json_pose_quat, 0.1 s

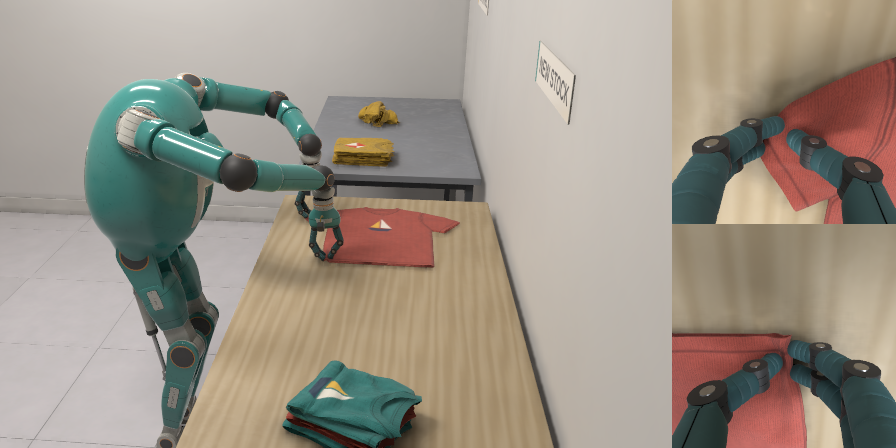R 516 -160 18, 7 0 -100, -100 0 -7, 4, tips 0 -10 146, 12 11 147, -12 12 147. L 442 154 19, 4 1 -100, 100 1 4, 10, tips 0 11 146, 12 -8 147, -12 -24 146. Base. Camera 684 -2121 945, -7 92 -39, 100 8 1
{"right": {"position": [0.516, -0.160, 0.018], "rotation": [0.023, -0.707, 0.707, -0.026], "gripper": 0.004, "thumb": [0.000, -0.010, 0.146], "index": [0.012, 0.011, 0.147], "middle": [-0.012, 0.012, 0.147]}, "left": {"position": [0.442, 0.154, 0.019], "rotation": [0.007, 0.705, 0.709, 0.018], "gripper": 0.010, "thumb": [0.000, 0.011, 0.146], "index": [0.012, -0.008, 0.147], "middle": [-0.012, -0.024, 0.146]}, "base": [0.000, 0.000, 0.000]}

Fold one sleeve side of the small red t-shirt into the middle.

{"right": {"position": [0.514, -0.160, 0.014], "rotation": [0.022, -0.707, 0.707, -0.025], "gripper": 0.000, "thumb": [0.000, -0.004, 0.146], "index": [0.012, 0.005, 0.147], "middle": [-0.012, 0.007, 0.147]}, "left": {"position": [0.442, 0.154, 0.015], "rotation": [0.007, 0.705, 0.709, 0.019], "gripper": 0.002, "thumb": [0.000, 0.006, 0.146], "index": [0.012, -0.002, 0.147], "middle": [-0.012, -0.023, 0.147]}}
